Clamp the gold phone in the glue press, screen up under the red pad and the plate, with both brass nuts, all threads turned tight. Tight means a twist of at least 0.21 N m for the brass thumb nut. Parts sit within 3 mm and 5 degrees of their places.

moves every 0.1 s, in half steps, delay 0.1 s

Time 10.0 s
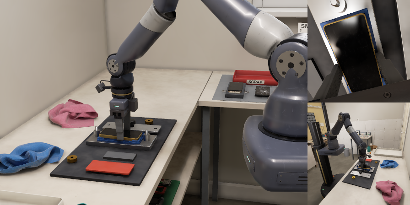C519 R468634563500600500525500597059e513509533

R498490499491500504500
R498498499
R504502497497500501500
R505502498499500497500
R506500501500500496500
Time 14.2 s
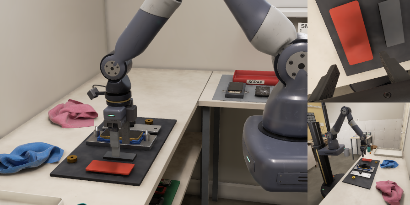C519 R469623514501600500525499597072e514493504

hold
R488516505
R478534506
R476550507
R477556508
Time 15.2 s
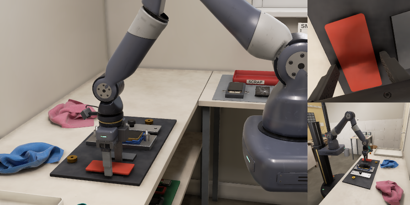C519 R463638515501600500525500597072e504505506

R502498501500500500475
hold
hold
hold
hold
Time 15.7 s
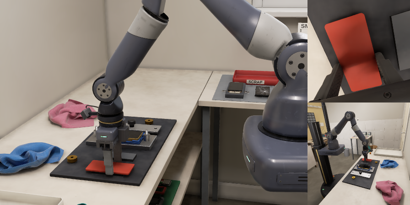C519 R463638515501600500525500597057e504505506

hold
R502496501
R502482501
R501464503
R503446515
R506438535
R509454562
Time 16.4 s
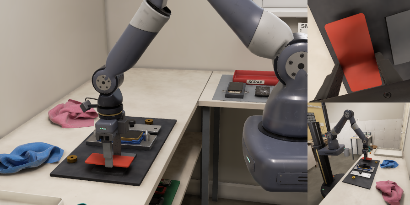C519 R463631517501600500525500597057e508501506

R510480584
R511496595
R513498599502500501500
R513500596
R510498597
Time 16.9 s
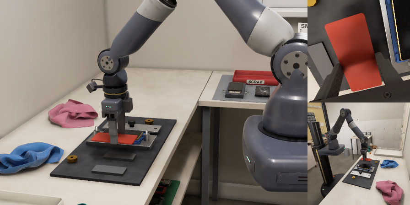C519 R465625536501600499525500597057e513499518

R511500595
R512504589
R506516558
R504524525
R503516506
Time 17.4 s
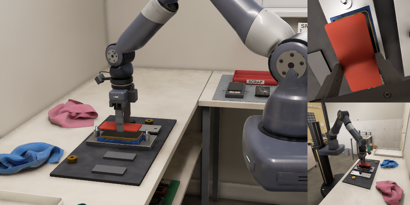C519 R468627562501600500525500597057e515505531

hold
hold
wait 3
R499498497
hold
hold
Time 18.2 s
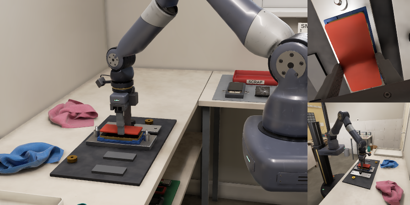C519 R469629563501600500525500597057e514506532

hold
R502504501
R502510501
R502514501
R502512501500500500513
R503508499
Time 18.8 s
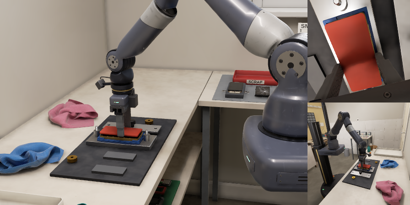C519 R468631563501600500525500597057e514507532

hold
R501498498
R500494500
R500482500
R503468502500494500495
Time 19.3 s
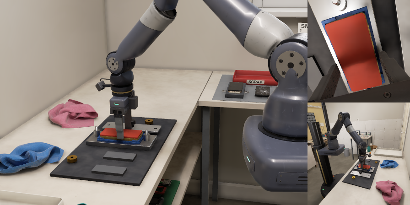C519 R468632563501600500525500597070e513508532

R505458519500468500500
R508456539500436500493
R512472552500414500500
R512490557500406500494
R511498561500400500500
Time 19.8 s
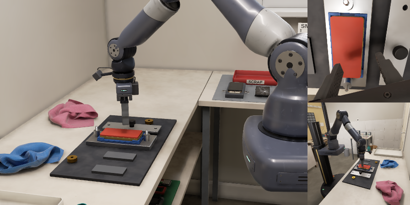C519 R470623570501600500483500599059e518504534

R511498561500400500494
R512498560500400500500
R513498555502406501500
R509498542502426501497
R505498528500452500500
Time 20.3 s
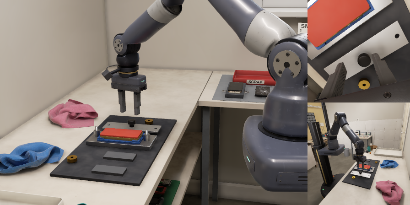C519 R473623587501600500411501546047e520509542

R504500514500476500500
hold
hold
hold
R500512496
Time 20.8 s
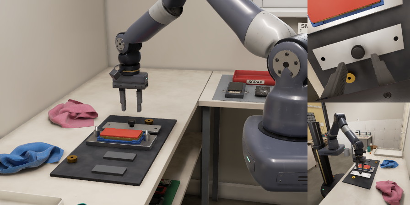C519 R473623591501600500403501525044e521511544

R499530493
R500542491
R501544494
R502536497
R501526498
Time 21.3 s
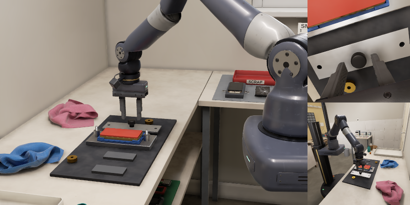C519 R473631589501600500403501525044e518515546

R500512500
R501504498
hold
R503498499500500500474
hold
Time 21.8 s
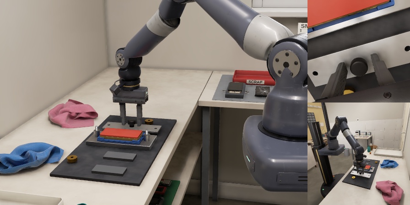C519 R473635589501600500403501525044e517517546

hold
hold
hold
hold
R500496500
R500482500
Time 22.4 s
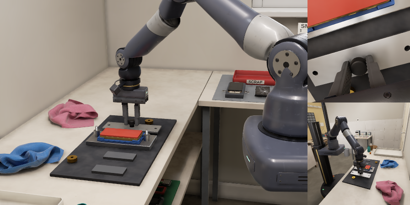C519 R473635589501600500403501525027e517517546

R501462498
R499438493
R496424482
R489444450
R480474420
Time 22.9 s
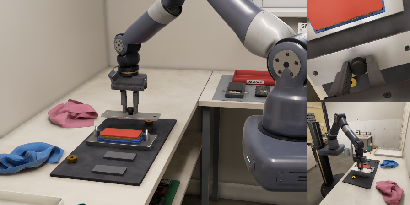C519 R473623588501600500403501525027e520510543

R475494406
R475500413
R483506433
R490506456
R496504479
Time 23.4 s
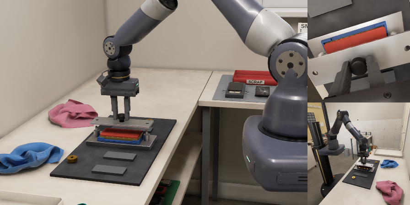C519 R466621566501600500403501525027e517503531

R499500493
hold
hold
R503502499
R503508499
R502512501
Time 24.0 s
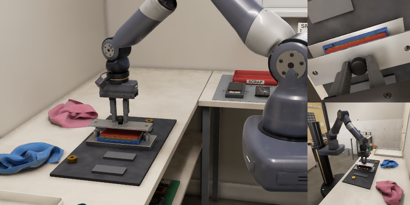C519 R466622563501600500403501525027e516503530

R502510501
R503512499
R503514499
R501512498
R500508500
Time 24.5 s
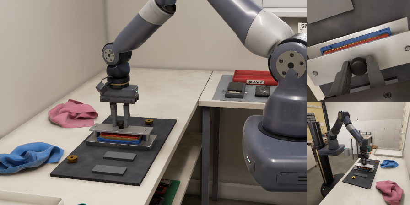C519 R466626564501600500403501525027e514506531

hold
hold
R503498499
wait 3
R501500498500500500515
hold
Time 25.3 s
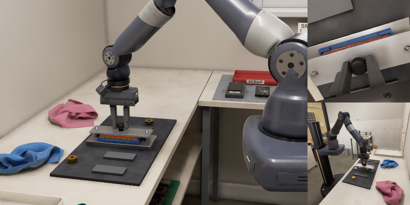C519 R466628564501600500403501525027e514507531

hold
R502498501
R502488501
R503470499
R490462485502492501500
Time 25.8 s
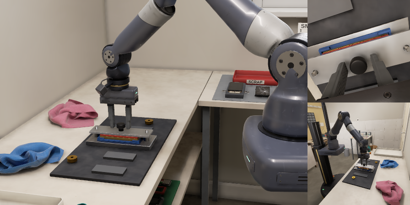C519 R466627564501600500403501525042e514506531

R463464463502476501500
R442476444500464500500
R430490433500456500500
R429502430500454500500
R427510429500454500500
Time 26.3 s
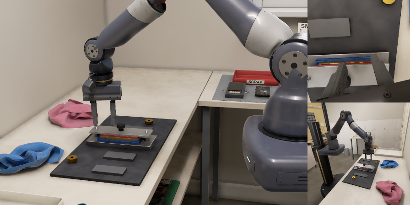C519 R452620551501600501400501496042e511505523

R427516429498454499500
R429522430497456501500
R440522439499462502500
R457516458501472503500
R475510475499482502500
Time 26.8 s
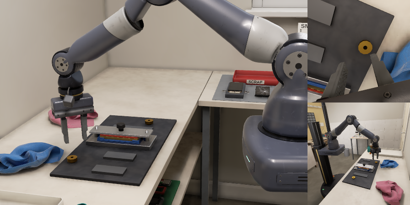C519 R434625533501600501409501458042e500515514

R491504491
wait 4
R502498501
hold
hold
R503516502
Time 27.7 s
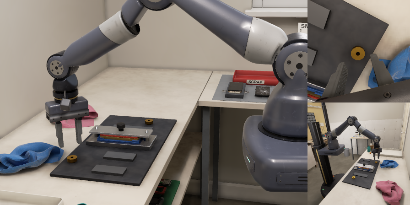C519 R432626531501600500411500454042e498518512

R504534500
R504546500500498500500
R503548499
R503540499
R502528501502500501475
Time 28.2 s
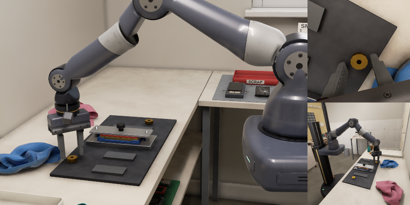C519 R432637531501600500412501453042e496523513

R502512501
R501504498500500500500
hold
R500496500500498500500
R500478500500490500500
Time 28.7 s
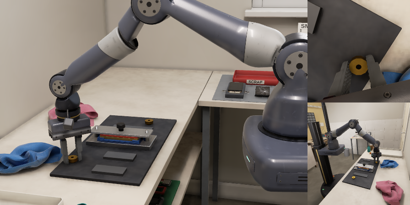C519 R432639531501600501412501453028e495526513

R502456501500480500500
R505432507500466500500
R509420521500460500500
R522438551500470500500
R530466581500484500500
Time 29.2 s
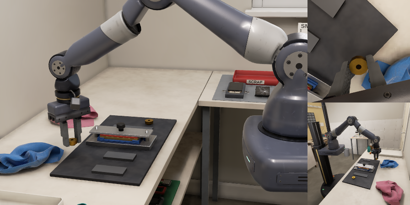C519 R433625535500600501427501432028e498518513

R536488596
R537496601500498500500
R537502598
R533504592
R525508569
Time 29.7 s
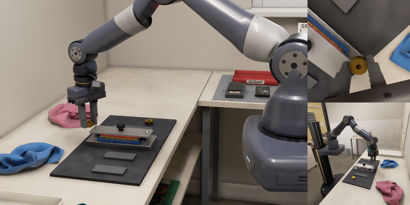C519 R443623561501600500430501428028e504516526

R519510547
R511506525
hold
hold
hold
hold
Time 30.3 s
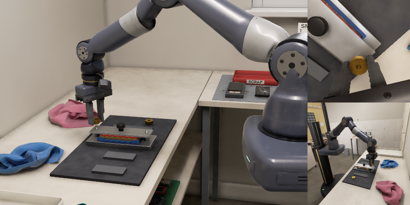C519 R446625570501600500430501428028e506519533

R501504498
R501508498500498500500
R501508498
R503506499
R503508499
